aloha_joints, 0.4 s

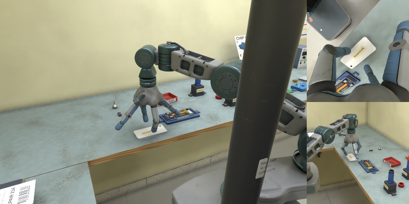R joints 100 -136 58 32 -25 90 55, 437 165 44, 0 0 -100, 100 10 0, 61, tips 0 -40 157, 124 0 138, 0 40 157, -124 0 138. Torso joints 467. Base. Camera -247 356 465, 87 -26 -42, -30 -95 -3
[1.744, -2.367, 1.011, 0.553, -0.428, 1.576, 0.954, 0.38, 0.000, -0.040, 0.157, 0.124, 0.000, 0.138, 0.000, 0.040, 0.157, -0.124, 0.000, 0.138, 0.467, 0.000, 0.000, 0.000]

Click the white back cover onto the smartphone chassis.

[1.779, -2.383, 1.046, 0.521, -0.499, 1.573, 1.006, 0.33, 0.000, -0.035, 0.157, 0.123, 0.000, 0.139, 0.000, 0.035, 0.157, -0.123, 0.000, 0.138, 0.467, 0.000, 0.000, 0.000]
